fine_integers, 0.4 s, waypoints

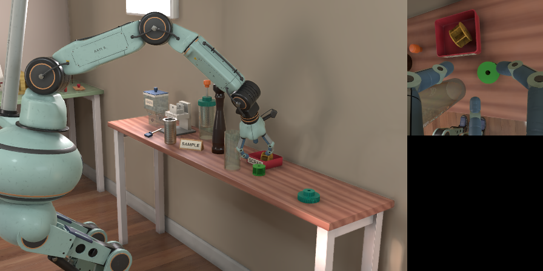R 570 -312 92, 44 28 -85, -50 -72 -49, 68, tips 0 -43 147, 37 21 146, -36 21 147. Base. Camera -609 -1684 649, 55 79 -27, 82 -57 0
56968,-31190,9211,-25318,8657,-4703,6837,0,-4253,14683,3668,2099,14635,-3610,2100,14675,0,0,0

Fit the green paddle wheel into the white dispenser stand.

53946,-33255,9264,-20713,12474,-5070,6852,0,-4269,14685,3702,2111,14640,-3632,2121,14679,-7,0,2
